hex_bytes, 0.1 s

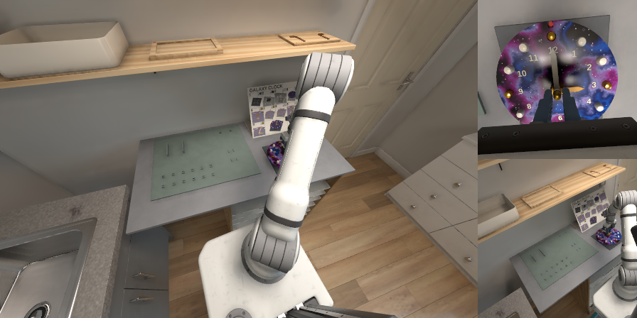R 271 636 607, 0 100 1, 96 0 28, 15. Base. Head -21 50. Camera 705, 0 76 65, 100 0 0

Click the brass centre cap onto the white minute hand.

800800800800800800C85800800800800800
